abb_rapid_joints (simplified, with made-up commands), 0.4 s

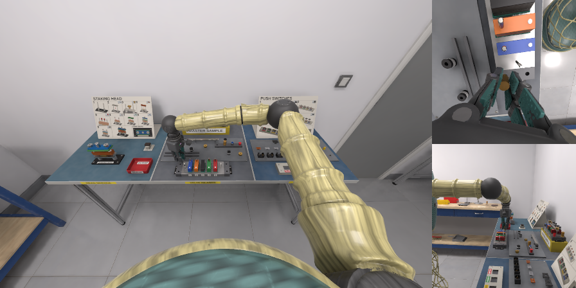R joints 93 18 78 95 -89 -79 -160, 724 97 73, 1 -1 -100, -83 55 -1, 16. Torso joints 688. Head -10 42. Camera 133 -13 686, 73 -13 -67, -17 -99 0
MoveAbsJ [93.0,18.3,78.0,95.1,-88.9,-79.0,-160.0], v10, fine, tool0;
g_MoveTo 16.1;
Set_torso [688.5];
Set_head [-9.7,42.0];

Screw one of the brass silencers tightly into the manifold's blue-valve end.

MoveAbsJ [93.6,18.0,77.6,95.4,-88.3,-78.3,-162.8], v20, fine, tool0;
g_MoveTo 9.9;
Set_torso [679.6];
